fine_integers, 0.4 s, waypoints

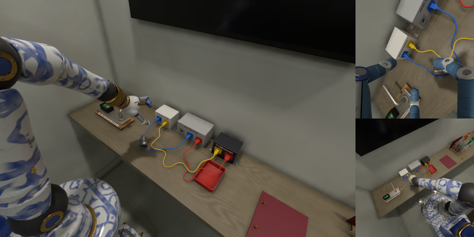R 518 136 205, 61 0 -79, -79 -1 -61, 74, tips 0 -45 146, 39 22 147, -39 22 146. Base. Camera 127 -352 705, 61 45 -65, 62 -79 2
51752,13641,20521,-18554,18317,-6297,7362,0,-4482,14649,3894,2249,14678,-3881,2208,14634,0,0,0

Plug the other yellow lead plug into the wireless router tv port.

done
